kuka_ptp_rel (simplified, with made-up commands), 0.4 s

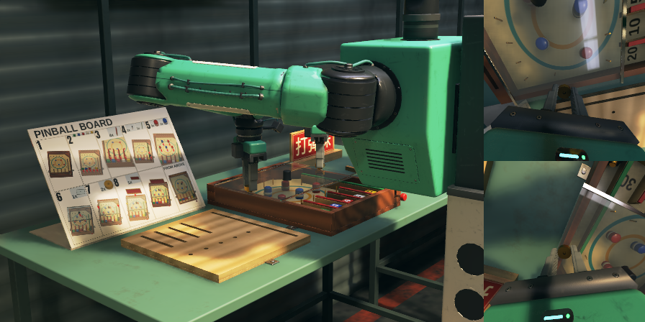R joints 80 57 -89 120 -98 86 -149, 491 -260 58, 0 0 -100, -52 86 0, 27. L joints 96 24 -108 110 90 -74 150, 496 45 57, 0 1 -100, -91 42 1, 25. Torso joints 600. Base. Camera -605 1283 519, 66 -72 -23, -74 -67 -2

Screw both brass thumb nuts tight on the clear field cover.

R: PTP_REL {A1 -1.68, A2 0.06, A3 1.79, A4 0.02, A5 -0.67, A6 0.59, A7 51.11}
R: GRIP(0.0)
L: PTP_REL {A1 -0.24, A2 0.09, A3 0.09, A4 0.01, A5 -0.21, A6 0.03, A7 -50.96}
L: GRIP(0.0)
SET_torso({t1 0.9})
